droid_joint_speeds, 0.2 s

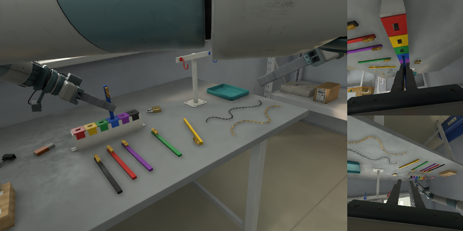R joints 87 20 -100 123 -145 35 -109, 498 191 181, 22 83 -50, -90 37 22, 26. L joints 90 89 -111 67 153 -65 -95, 521 674 109, 50 -59 -64, 77 64 0, 7. Torso joints 628. Camera -113 369 369, 90 13 -42, 10 -99 -9

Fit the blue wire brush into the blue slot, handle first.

[0.00, -0.01, 0.00, -0.02, 0.01, -0.01, 0.00, 0.80, -0.05, -0.03, -0.02, -0.05, 0.07, 0.01, -0.07, 1.00, 0.000]
